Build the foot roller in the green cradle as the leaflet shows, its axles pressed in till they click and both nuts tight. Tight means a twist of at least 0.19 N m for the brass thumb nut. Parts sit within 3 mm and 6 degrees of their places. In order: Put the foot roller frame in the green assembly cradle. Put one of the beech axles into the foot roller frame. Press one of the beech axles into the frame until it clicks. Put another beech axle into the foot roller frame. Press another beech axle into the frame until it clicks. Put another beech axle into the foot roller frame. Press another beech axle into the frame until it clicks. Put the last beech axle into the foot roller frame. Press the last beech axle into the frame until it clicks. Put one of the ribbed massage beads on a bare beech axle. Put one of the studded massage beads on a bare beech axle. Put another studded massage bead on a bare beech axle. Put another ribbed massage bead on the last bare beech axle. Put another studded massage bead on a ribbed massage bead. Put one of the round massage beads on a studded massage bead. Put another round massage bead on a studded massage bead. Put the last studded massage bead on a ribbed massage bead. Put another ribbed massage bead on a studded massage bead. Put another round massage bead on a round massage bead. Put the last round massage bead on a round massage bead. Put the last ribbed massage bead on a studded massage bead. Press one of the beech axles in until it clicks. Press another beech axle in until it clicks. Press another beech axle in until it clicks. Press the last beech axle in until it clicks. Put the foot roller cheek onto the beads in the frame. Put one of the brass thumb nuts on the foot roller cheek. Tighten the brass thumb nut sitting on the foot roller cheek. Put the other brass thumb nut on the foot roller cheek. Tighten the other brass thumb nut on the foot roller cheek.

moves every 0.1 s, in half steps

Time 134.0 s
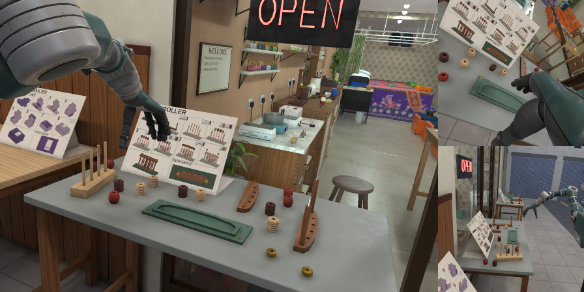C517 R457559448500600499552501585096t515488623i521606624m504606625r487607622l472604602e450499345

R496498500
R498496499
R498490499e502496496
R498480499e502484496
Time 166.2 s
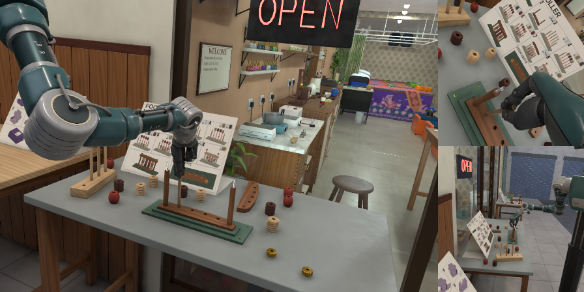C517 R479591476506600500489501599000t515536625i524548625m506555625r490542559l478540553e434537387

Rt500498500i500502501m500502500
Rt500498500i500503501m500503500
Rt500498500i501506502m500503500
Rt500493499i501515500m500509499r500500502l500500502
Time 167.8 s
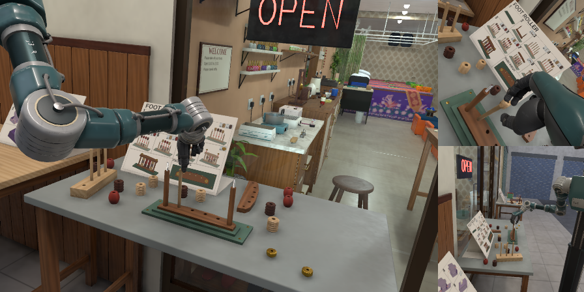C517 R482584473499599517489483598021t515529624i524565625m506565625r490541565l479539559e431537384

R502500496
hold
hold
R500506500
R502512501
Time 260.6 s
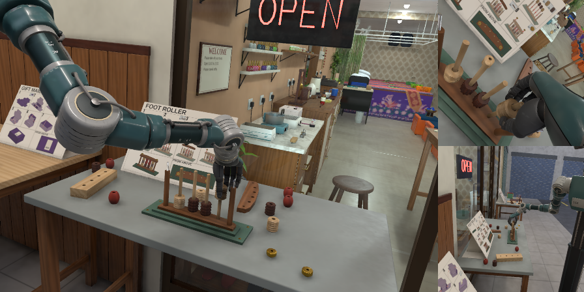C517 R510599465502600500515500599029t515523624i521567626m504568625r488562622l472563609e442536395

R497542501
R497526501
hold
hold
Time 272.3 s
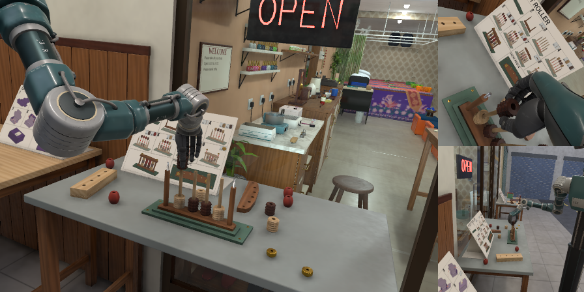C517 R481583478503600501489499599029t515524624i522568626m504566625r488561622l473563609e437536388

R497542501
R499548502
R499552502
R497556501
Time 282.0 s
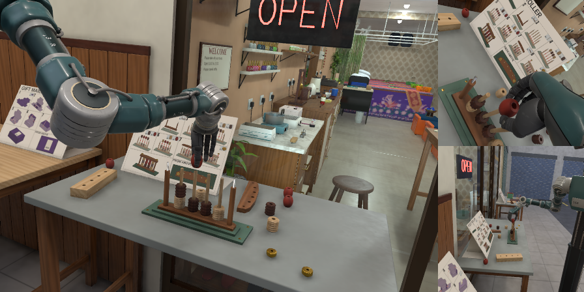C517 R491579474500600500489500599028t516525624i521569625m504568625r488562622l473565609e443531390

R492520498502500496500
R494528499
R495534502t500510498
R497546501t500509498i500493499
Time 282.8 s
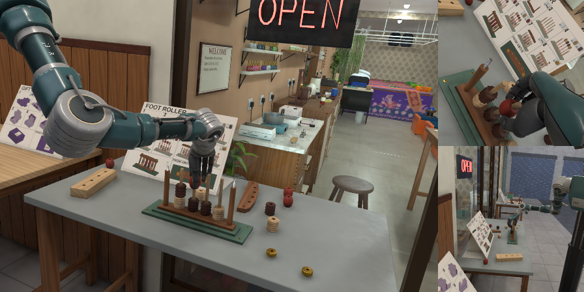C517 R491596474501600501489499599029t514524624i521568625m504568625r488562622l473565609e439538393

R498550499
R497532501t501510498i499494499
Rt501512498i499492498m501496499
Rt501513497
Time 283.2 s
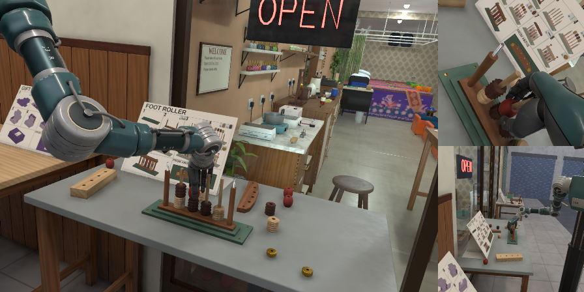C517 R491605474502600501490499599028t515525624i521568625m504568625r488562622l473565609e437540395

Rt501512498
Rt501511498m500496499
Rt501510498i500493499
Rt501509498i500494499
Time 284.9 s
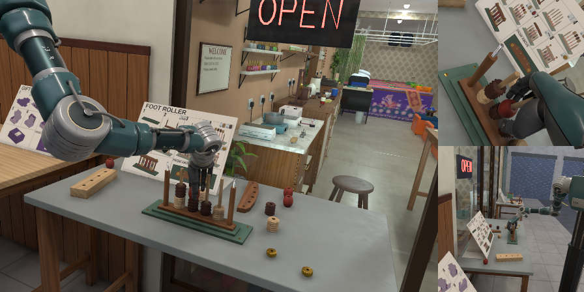C517 R491605474502600501490499599042t515518625i522575626m504575625r487571622l473574610e437540395

Rt500489500i500512500m500513500r500515500
Rr500512500l500508500
Rl500503500
Rl500503500
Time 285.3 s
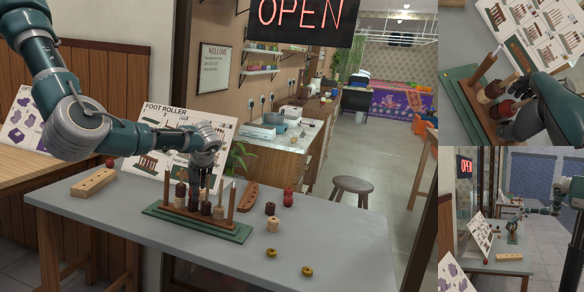C517 R491605474502600501490499599061t514509625i522585626m504585625r487585622l473585610e437540395

Rl500503500
hold
hold
Rl500501500
R496486503
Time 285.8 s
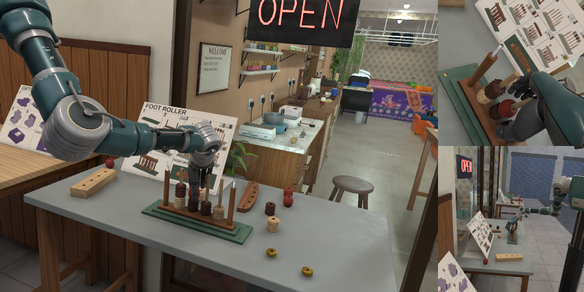C517 R491605474502600501490499599062t514508625i522585626m504585625r487586622l472589609e437540395

R496460503l500502499
R497430501
R496406500
R493392501
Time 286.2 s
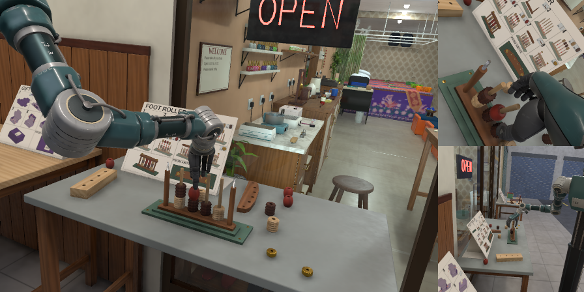C517 R491592474502600501490499599062t514508625i522585626m504585625r487586622l473587610e439536391

R493388501l499503499
R478408518499498502500
R447446550l499503499
R421482577
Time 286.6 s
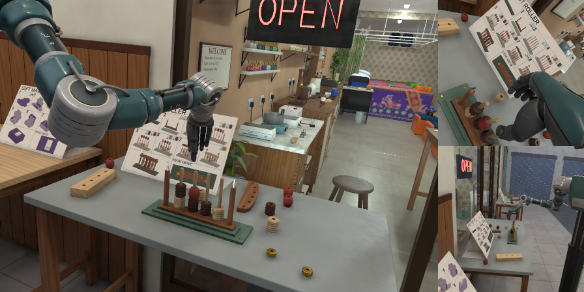C517 R486574478502600501489499599062t514508625i522585626m504585625r487586622l473587610e443530389

R408504591
R405512592
R405514592e502536556
R405512592e500540564
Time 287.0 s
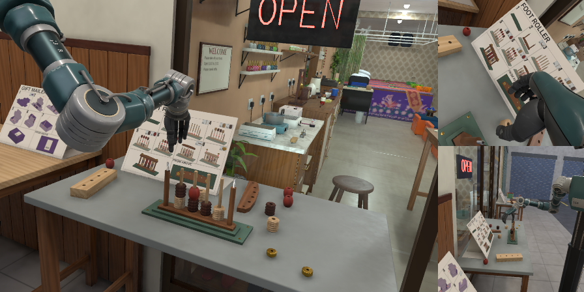C517 R470575494502600500489500599062t514508625i522585626m504585625r487586622l473587610e444536397

R404512594501500503500e499538571
R404512594e499536577
R405514592e494534582
R404514589500500500500e488534585
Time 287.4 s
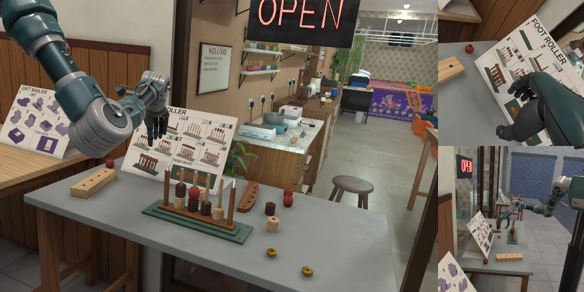C517 R449578516501600500489500599062t514508625i522585626m504585625r487586622l473587610e443544413

R406512590e483532592
R405512592
R408514591
R406514590501500503500
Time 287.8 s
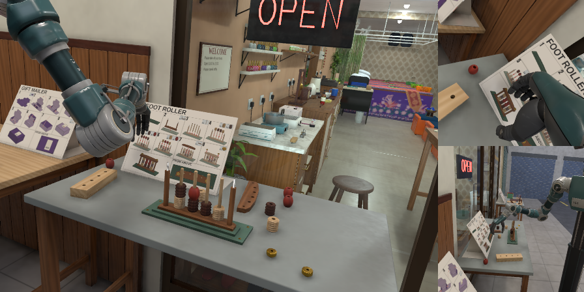C517 R429581536501600500489500599062t514508625i522585626m504585625r487586622l473587610e439550432

R409512589
R409512589
R409514589500502500500
R417526580
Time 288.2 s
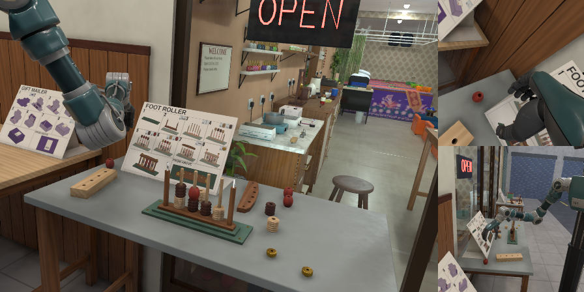C517 R411584555500600499489501599062t514508625i522585626m504585625r487586622l473587610e429553452

R436548560
R459574534
R483592512
R498592499
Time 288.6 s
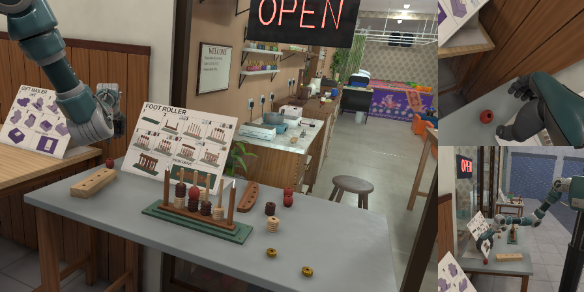C517 R401598565501600499489501599062t514508625i522585626m504586625r487586622l473587610e420555460

R501578494
R501552494
R500524496
hold
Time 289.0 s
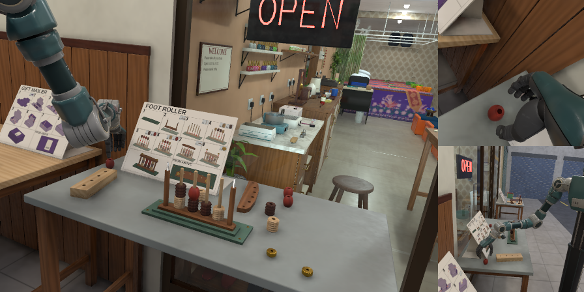C517 R401609564500600500489500599062t514508625i522585626m504585625r487586622l473587610e418556459

hold
hold
hold
R500498496
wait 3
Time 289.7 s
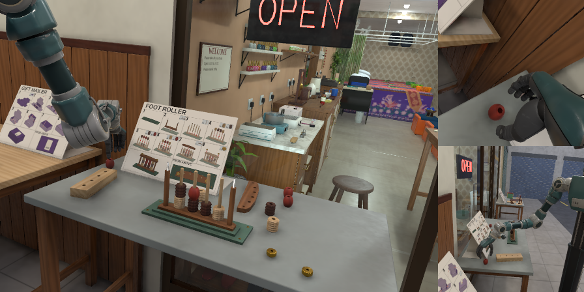C517 R401609564500600500489500599062t514508625i522585626m504585625r487586622l473587610e418556459

R497524496t501504500i499496500m500494500r500495500l500498499
R495548496t501510500i499491500m500489500r500489500l500492499
R494556495t500510500i500489500m500488500r500488500
R497544496t500510500i500489500m500488500r500488499l499490500
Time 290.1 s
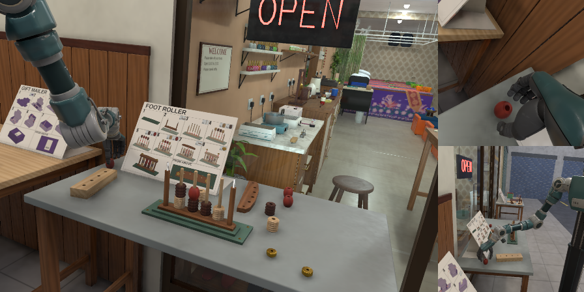C517 R400617564500600500489500599046t515516625i521577626m504576625r487576622l473580609e416557459

R500526496t500510500m500495500r500494499
Rt500505500i500493500m500495500r500495500l500495500
Rt500504500r500497500l500496500
Rt500502499i500497499m500499500r500494500l500493500
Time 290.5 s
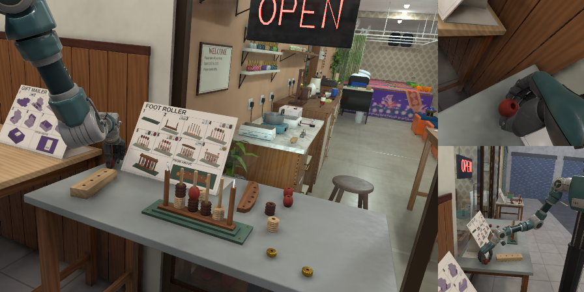C517 R400621563500600500489500599031t515523625i521570626m504569625r487569622l472573609e416557459

Rt501508498i500496498m500499499r500495500l500493500
Rt501512497i500494498m500498499
hold
R498494499i499492498
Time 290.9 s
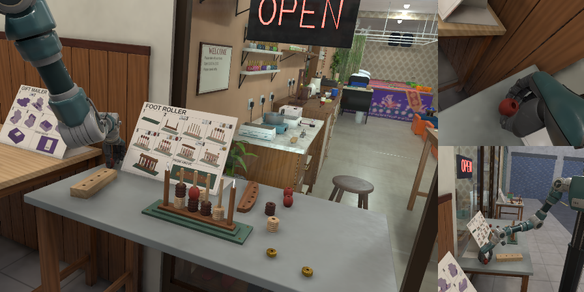C517 R400621563500600500489500599028t515525624i521569625m504568625r487564622l472566609e416557459

R498472499t501511497i499491498m500497499r500499500l500499500
R498444499e506500496
R499416497l500499500e512498494
R499398493
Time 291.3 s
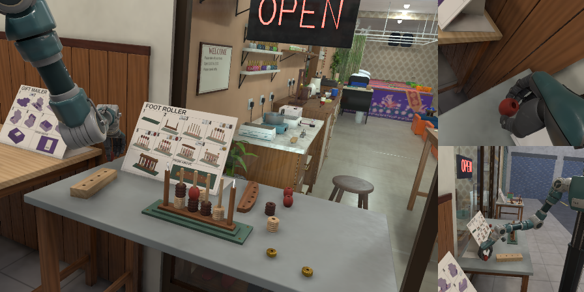C517 R400611564500600500489500599028t515526624i521569625m504568625r488563622l472565609e417557458

R510388485
R524394474
R548418450
R571442430
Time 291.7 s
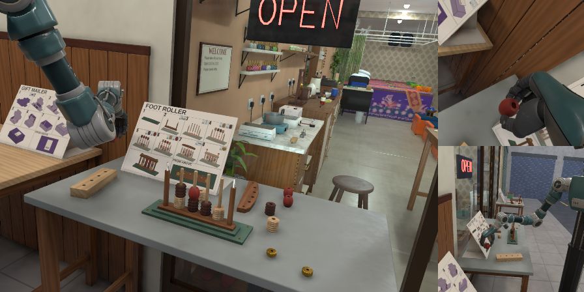C517 R406590559500600500490500599028t515526624i521569625m504568625r488563622l472565609e425555454

R585464414
R591478411
R592486409500498500500
R591486411e546474409
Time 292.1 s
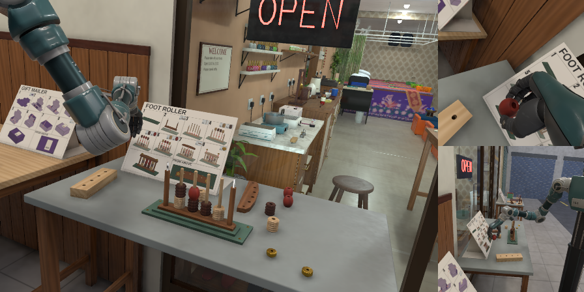C517 R425585541500600500490500599028t515526624i521569625m504568625r488563622l472565609e437551436

R591484411e538470412
R591486411e532468414
R594486410e529464416
R594486410e523462420
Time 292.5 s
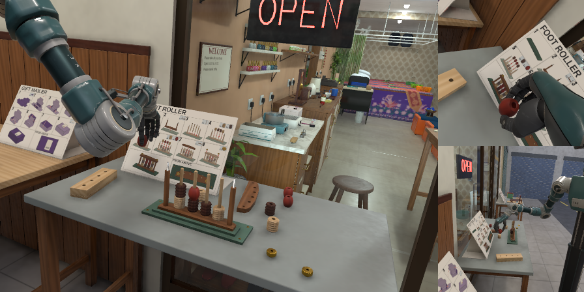C517 R444582522500600501489499599028t515526624i521569625m504568625r488563622l472565609e444545417

R593486412e516460425
R592486413e512462433
R593486412498500499500e510464438
R593486412
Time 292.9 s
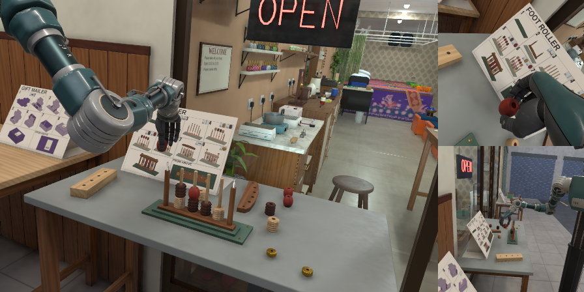C517 R464579504500600500489499599028t515526624i521569625m504568625r488563622l472565609e446537402

R593486412
R592488413
R592488413
R594486414e499488484
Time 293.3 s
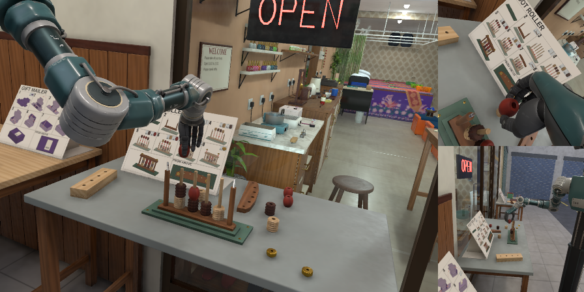C517 R484577485500600500489499599028t515526624i521569625m504568625r488563622l472565609e446530393

R592486415e497500496
R581490423e505496503
R553512450
R526530477
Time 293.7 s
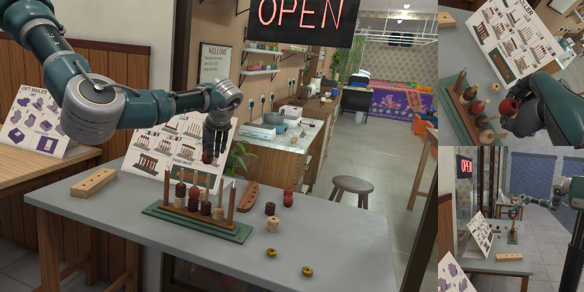C517 R500576470499600501489499599028t515526624i521569625m504568625r488563622l472565609e446530391

R506526496
R499510502499500497500
hold
R496498500
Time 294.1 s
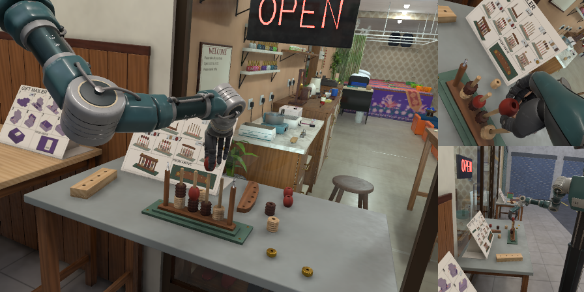C517 R501579469500600500489500599028t515526624i521569625m504568625r488563622l472565609e446530392

R496500500
R496510500501500498500
R495522502502500496500t500510498m501496499
R496530500
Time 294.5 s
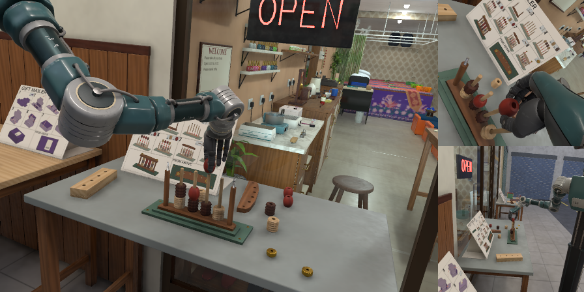C517 R501581469501600501489499599028t515526624i521569625m504568625r488563622l472565609e445532392

R496534500
R497544501
R499556502
R499562502
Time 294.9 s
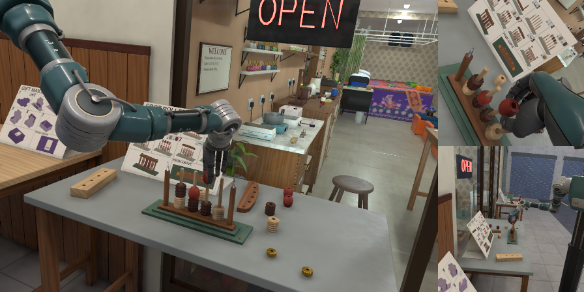C517 R501591469501600501489499599028t515525624i521568625m504567625r488563622l472565609e443535394

R497562501
R497558501
R497552501
R497530501
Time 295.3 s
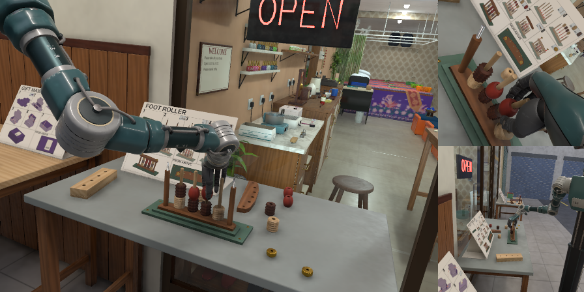C517 R501603469501600501489499599028t515525624i521568625m505567625r488563622l472565609e442539398

R497510501
hold
Rt502511498m500497499
hold
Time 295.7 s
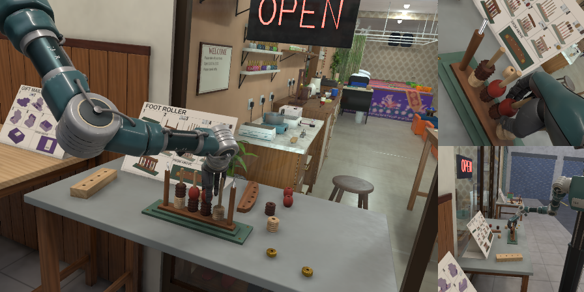C517 R501605469501600501489499599028t515525624i521568625m504567625r488563622l472565609e441539399

hold
hold
R496500503
hold
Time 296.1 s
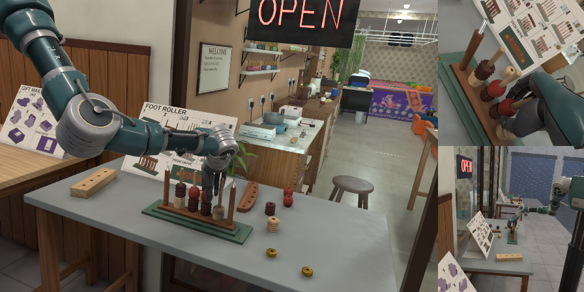C517 R501605469501600501489499599028t515525624i521569625m504567625r488563622l472565609e441539399

hold
hold
Rt500505499i500496499m500499499
Rt499500500i500499500m500499500
Rt500499500i500501500m500501500r500501500l500501500
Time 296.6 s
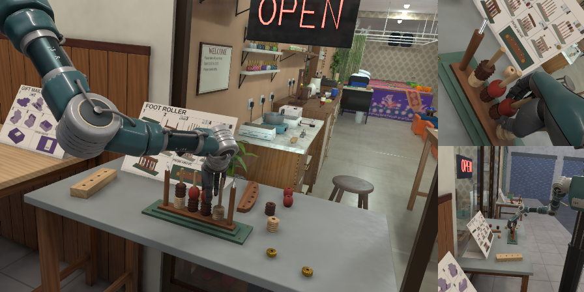C517 R501605469501600501489499599029t515524624i521569625m504567624r488563622l472565609e441539399

Rt500499500i500502500m500502500r500502500l500502500
Rt500498500i500503500m500503500r500503500l500503500
Rt500498500i500503500m500503500r500504500l500504500
Rt500492500i500508500m500509501r500511500l500513500
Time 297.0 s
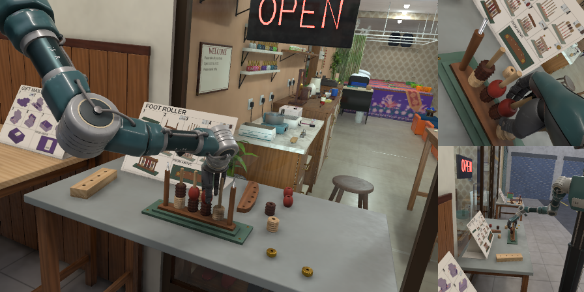C517 R501605469501600501489499599034t515522624i521572625m504570625r487566622l472568609e441539399

Rt500487500i500513500m500514501r500515500l500517500
Rt500488500m500513500r500513500l500517500
Rt500492500i500507500m500508500r500511500
Rr500507500
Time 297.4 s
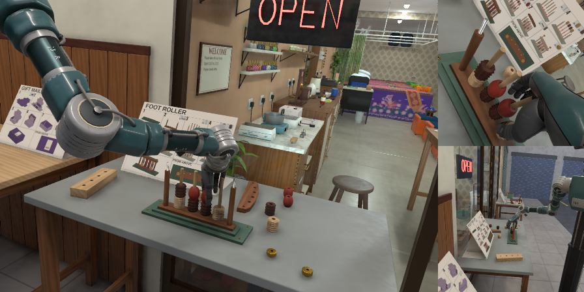C517 R501605469501600501489499599060t515509624i521584625m504584625r487582622l472588609e441539399

hold
hold
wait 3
R497484501
R497456501
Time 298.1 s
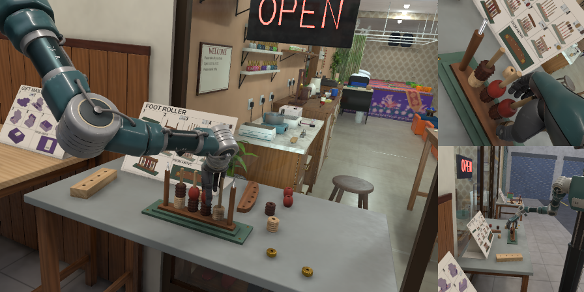C517 R501604469501600501489499599062t515508624i521585625m504585625r487586622l472588609e442539399

R496424500
R495400502
R493386501
R492382503
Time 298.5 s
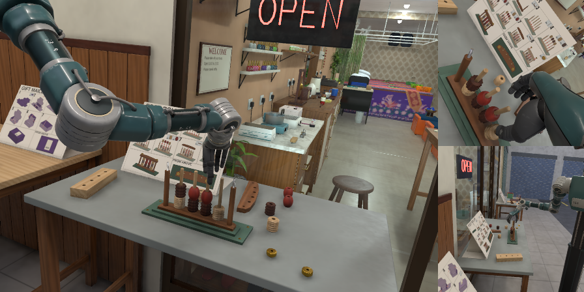C517 R501588469502600501489499599062t515508624i521585625m504585625r487586622l472588609e444533393

R464412511500502500500
R418464527500504500500
R382508539499506502500
R368526543501508503500
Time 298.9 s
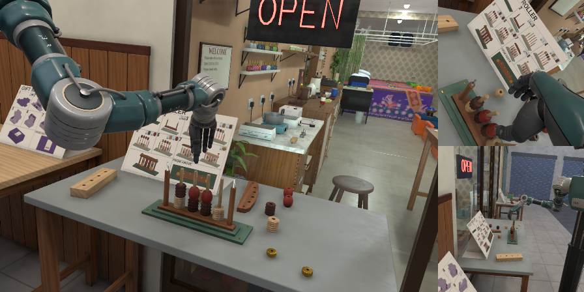C517 R490574472502600501491499600062t515508624i521585625m504585625r487586622l472588609e440532387

R368528545501508503500
R371528547500506500500
R375528553500506500500e447546514
R376530560499508502500e449550529
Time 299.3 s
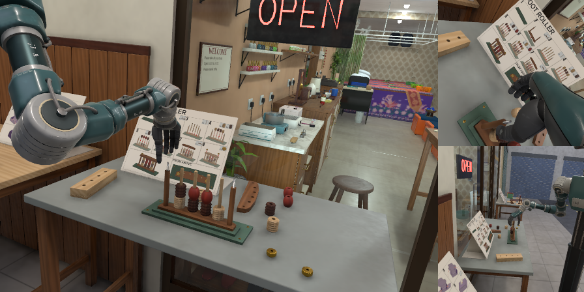C517 R461581484502600501497499600062t515508624i521585625m504585625r487586622l472588609e428540387

R379528568501508503500e480532528
R382528575499506502500e519510529
R388528577499506502500e523516544
R392528581502508501500e513530566
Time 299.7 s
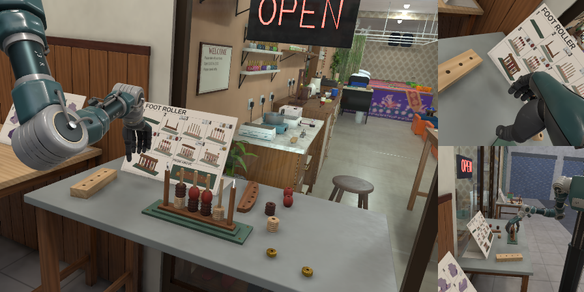C517 R440586497501600500502500600062t515508624i521585625m504585625r487586622l472588609e428546394

R395526585502508501500e487546578
R400526585500508500500
R412524573500506500500e458546578
R435522553500504500500e475528557
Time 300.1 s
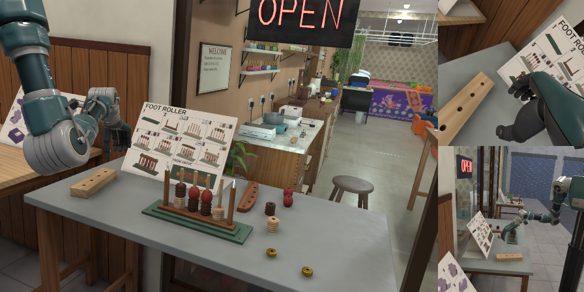C517 R419591514501600500508500600062t515508624i521585625m504585625r487586622l472588609e422556410

R464514529
R484506510
hold
hold
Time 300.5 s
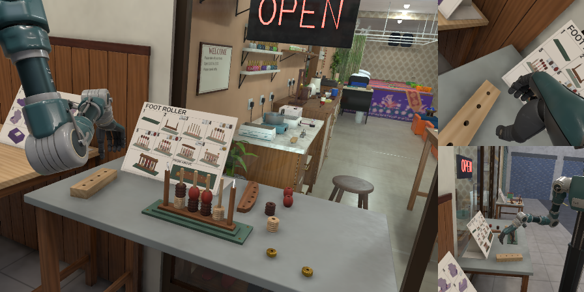C517 R412594520501600500509500600062t515508624i521585625m504585625r487586622l472588609e420557415

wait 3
R499500497
hold
R499500497
hold
hold
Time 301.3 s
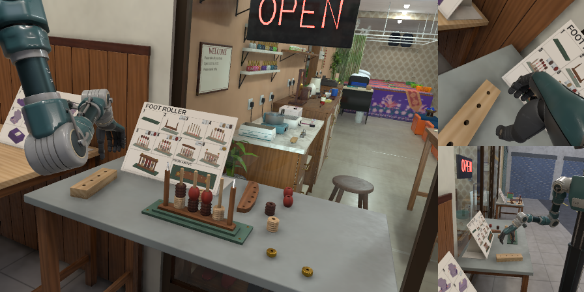C517 R412594520501600500509500600062t515508624i521585625m504585625r487586622l472588609e420557414

B499499500
B497496500
B494491500
B490486500
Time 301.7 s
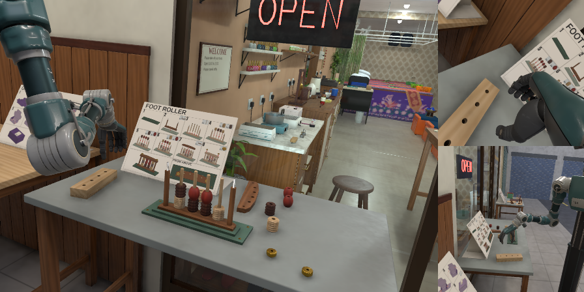C517 R413594519501600500509500600062t515508624i521585625m504585625r487586622l472588609e422557414

B487482500
B483478500
B480473500
B477469500
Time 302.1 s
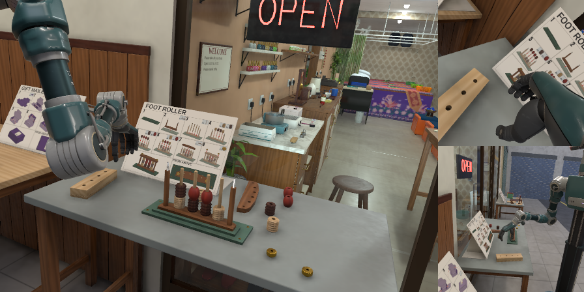C517 R426594516501600500509500600062t515508624i521585625m504585625r487586622l472588609e432557411

B475465500
B472462500
B470459500
B467456500
